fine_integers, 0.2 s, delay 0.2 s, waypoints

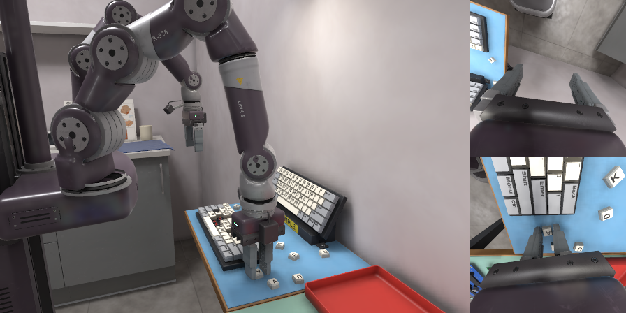R 333 -359 17, 0 0 -100, 100 4 0, 24. L 382 177 177, 0 0 -100, 0 100 0, 94. Base. Camera 67 -816 369, 42 88 -22, 90 -44 -2
33260,-35907,1730,-21773,-22574,16,2367,38215,17740,17736,-2,-31395,-20,9400,0,0,0

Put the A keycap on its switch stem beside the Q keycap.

33246,-35905,2116,-21776,-22577,11,1367,38244,17787,17706,-2,-31405,-10,9400,-27,11,1
